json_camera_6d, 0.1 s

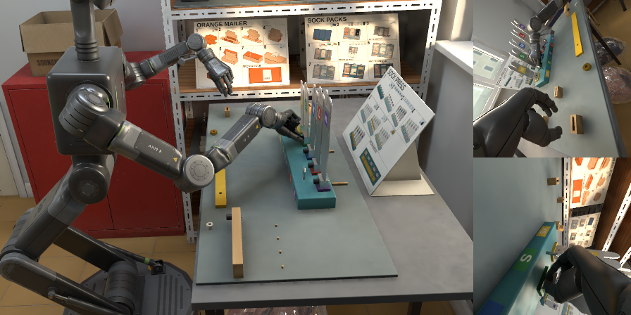R 215 -70 1627, 78 53 31, -1 -50 87, 4, tips 15 32 123, 16 58 125, 6 44 64, -10 41 57, -21 38 54. L -50 -266 1914, 33 77 54, -53 -32 79, 27, tips 15 -26 125, 24 -68 125, 6 -68 126, -10 -40 66, -21 -39 60. Base. Camera 807, -4 -87 -48
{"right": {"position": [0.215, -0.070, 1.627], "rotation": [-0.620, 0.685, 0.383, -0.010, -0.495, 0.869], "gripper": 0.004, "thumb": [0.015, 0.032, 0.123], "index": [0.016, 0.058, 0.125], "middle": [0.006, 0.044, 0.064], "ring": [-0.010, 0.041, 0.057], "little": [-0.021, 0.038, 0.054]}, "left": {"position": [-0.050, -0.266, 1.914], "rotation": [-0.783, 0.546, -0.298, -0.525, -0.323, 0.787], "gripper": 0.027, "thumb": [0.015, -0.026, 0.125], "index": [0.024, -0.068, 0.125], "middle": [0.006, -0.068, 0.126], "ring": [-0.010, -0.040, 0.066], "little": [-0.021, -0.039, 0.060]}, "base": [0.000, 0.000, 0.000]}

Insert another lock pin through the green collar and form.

{"right": {"position": [0.215, -0.070, 1.626], "rotation": [-0.620, 0.685, 0.383, -0.010, -0.495, 0.869], "gripper": 0.006, "thumb": [0.015, 0.030, 0.123], "index": [0.016, 0.060, 0.125], "middle": [0.006, 0.044, 0.064], "ring": [-0.011, 0.042, 0.057], "little": [-0.021, 0.039, 0.054]}, "left": {"position": [-0.049, -0.266, 1.914], "rotation": [-0.782, 0.547, -0.297, -0.525, -0.324, 0.787], "gripper": 0.027, "thumb": [0.015, -0.025, 0.125], "index": [0.024, -0.068, 0.125], "middle": [0.006, -0.068, 0.126], "ring": [-0.010, -0.040, 0.066], "little": [-0.021, -0.039, 0.059]}, "base": [0.000, 0.000, 0.000]}
